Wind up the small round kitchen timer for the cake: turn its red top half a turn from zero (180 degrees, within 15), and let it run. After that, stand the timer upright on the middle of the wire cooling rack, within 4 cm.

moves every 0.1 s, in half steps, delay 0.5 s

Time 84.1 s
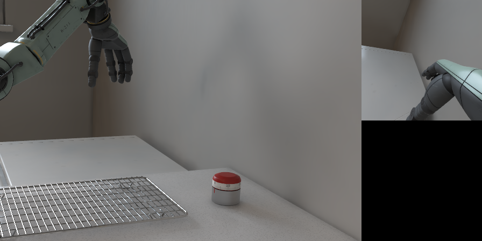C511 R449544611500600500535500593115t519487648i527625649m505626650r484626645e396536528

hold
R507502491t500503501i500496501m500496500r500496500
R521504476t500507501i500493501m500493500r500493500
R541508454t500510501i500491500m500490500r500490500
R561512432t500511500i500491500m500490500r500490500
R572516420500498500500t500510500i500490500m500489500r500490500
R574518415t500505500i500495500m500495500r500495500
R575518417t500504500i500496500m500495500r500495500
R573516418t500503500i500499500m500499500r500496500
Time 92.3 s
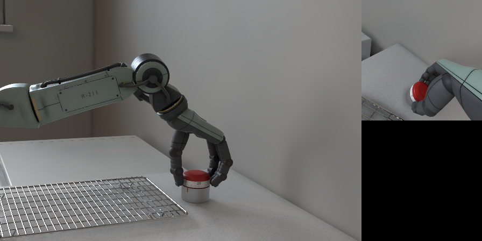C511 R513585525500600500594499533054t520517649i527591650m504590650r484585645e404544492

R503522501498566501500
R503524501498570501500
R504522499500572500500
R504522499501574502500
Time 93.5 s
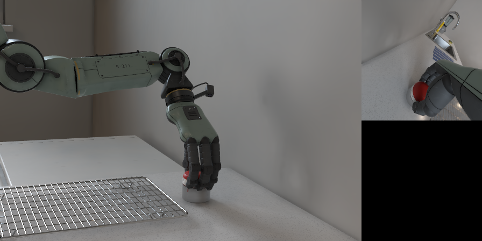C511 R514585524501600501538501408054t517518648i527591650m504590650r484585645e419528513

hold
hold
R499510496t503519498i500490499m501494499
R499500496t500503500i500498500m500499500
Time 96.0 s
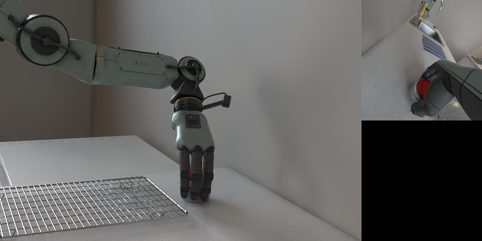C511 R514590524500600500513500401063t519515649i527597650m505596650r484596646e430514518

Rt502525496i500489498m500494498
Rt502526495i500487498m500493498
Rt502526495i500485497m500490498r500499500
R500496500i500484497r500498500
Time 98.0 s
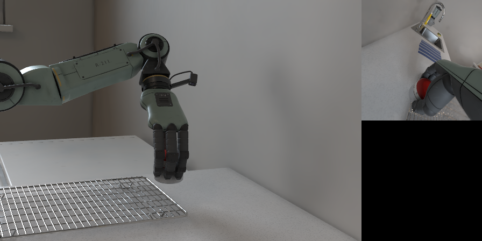C511 R496578517500600500529500404054t520519648i528592650m505592650r484586646e407539508

R412502465500484500500
R426510470500484500500
R444518479499484503500
R466524488499484503500
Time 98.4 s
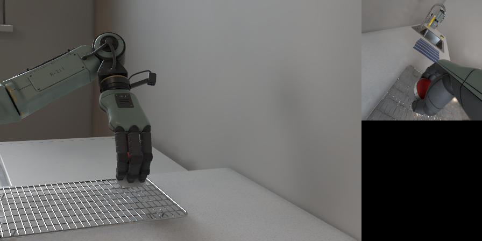C511 R476578509501600500541500409054t520519648i528592650m505592650r484586646e387550499

R485530494500484500500
R495526498500490500500
R497518499
R500508500
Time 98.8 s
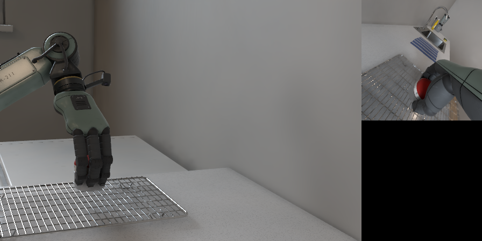C511 R457579502501600500552500415054t520519648i528592650m505592650r484586646e367556489

hold
R501502502
hold
R500502500t501523496i499486498m501491498
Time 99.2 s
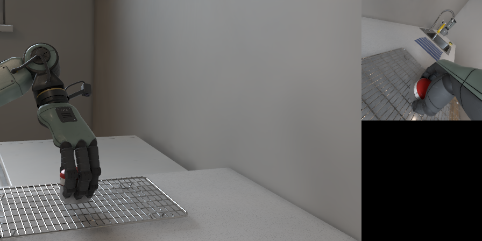C511 R452585500500600500561500421054t520519648i528592650m505592650r484586646e358557484

Rt500510499i499494499m501496499
R500500500t500499500i501500500m499500500
Ri500501500m500501500r500501500
hold
Rt501500500i500501500m500501500r500502500
R500498500t500499500i500502500m500502500r500503500
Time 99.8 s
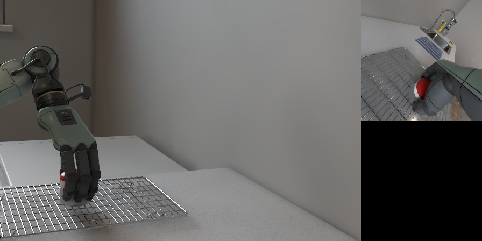C511 R452586500500600500561500421055t519519649i527593650m505593650r484586646e358557484

R500488500t500495500i500506500m500506500r500507500
R500474500t500491500i500509500m500509500r500513500
R500450500501500497500t500490500i500510500m500510500r500515500
R500428500501500496500t500490500i500510500m500510500r500516500
R498416501502500487500t500492500i500507500m501508500r500511500
R496416499503500478500
R493430498503500478500t500498500
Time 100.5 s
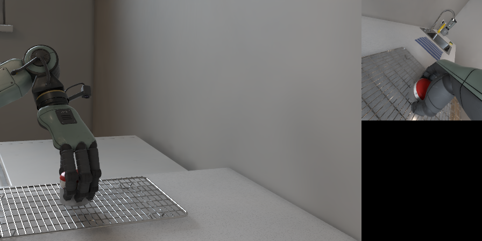C511 R452585500500600500561500421062t519516649i528596650m505596650r484590646e358557484

R496448499504500482500
R497470499502500489500
hold
hold
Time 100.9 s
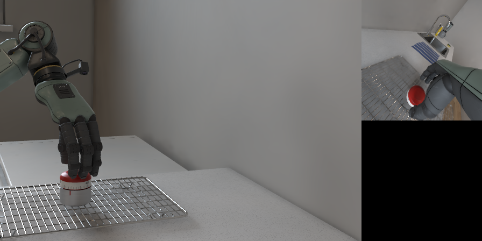C511 R452570500506600501561497421086t519504649i528609650m505609650r484609646e361557486

hold
hold
R500500500
hold
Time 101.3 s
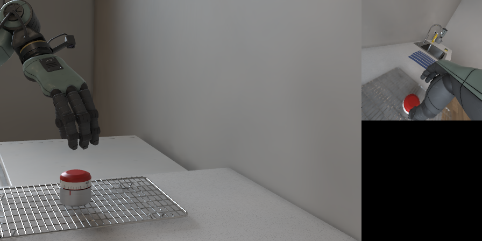C511 R452558500520598504560491421090t519501649i528610650m505611650r484611646e359557485

hold
hold
hold
hold
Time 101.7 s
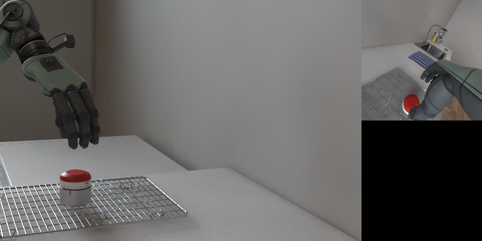C511 R452558500520598503560491421090t519501649i528610650m505611650r484611646e359557485

hold
hold
hold
hold
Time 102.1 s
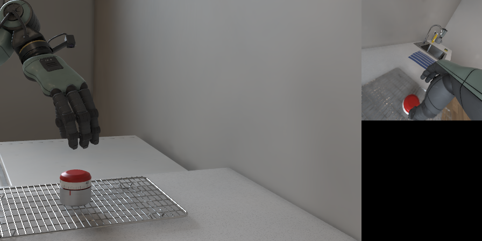C511 R452558500520598503560491421090t519501649i528610650m505611650r484611646e359557485

hold
hold
hold
hold
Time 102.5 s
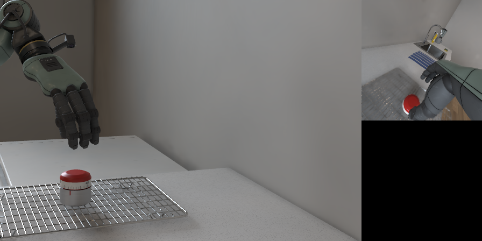C511 R452558500520598503560491421090t519501649i528610650m505611650r484611646e359557485

done
